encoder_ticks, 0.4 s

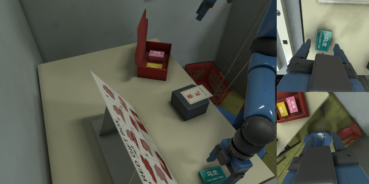R joints -6 -36 141 -2 -85 6, 289 -200 1008, 34 0 -94, 0 -100 0, 61. L joints 80 -2 88 11 -79 -54, 185 569 848, 20 10 -97, 45 -89 0, 80. Torso joints 824. Base. Camera 378 922 1537, 14 -68 -72, -98 -21 0
1978,1639,3648,2026,1083,2117,61,2955,2022,3054,2168,1153,1433,80,824,0,0,2048

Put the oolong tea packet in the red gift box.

1979,1638,3648,2027,1083,2116,61,2940,2039,2974,2166,1223,1440,74,824,0,0,2048
